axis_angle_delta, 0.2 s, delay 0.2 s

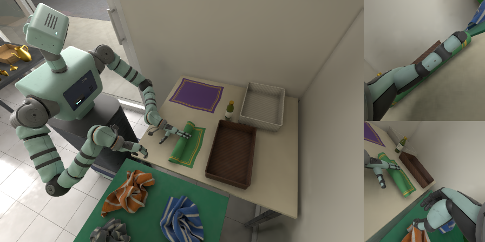R 516 -151 132, 14 3 -99, 97 21 14, 31, tips 13 17 104, 17 61 106, 3 61 105. L 606 61 -16, 48 -11 -87, -88 -6 -47, 81, tips 102 -1 27, 23 -123 79, 3 -129 85. Base. Camera 871 -389 838, -28 54 -79, 92 38 -7

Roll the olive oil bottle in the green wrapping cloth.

right position: 0.0 0.0 0.0; gripper: 3.1; thumb: 0.0 0.0 0.0; index: 0.0 0.0 0.0; middle: 0.0 -0.1 0.0
left position: 3.1 0.1 -0.3; rotation: 0.05 1.00 -0.03 0.4; gripper: 8.0; thumb: 0.0 0.0 0.0; index: 0.0 0.2 0.2; middle: 0.0 0.0 0.1
base: 0.0 0.0 0.0
